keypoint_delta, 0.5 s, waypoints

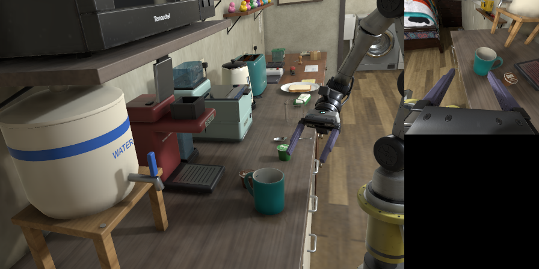R 227 409 769, -56 50 -66, -76 0 65, 80. Camera 525, -4 39 92, 99 11 0

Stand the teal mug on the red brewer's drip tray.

R478500496487500503495500512
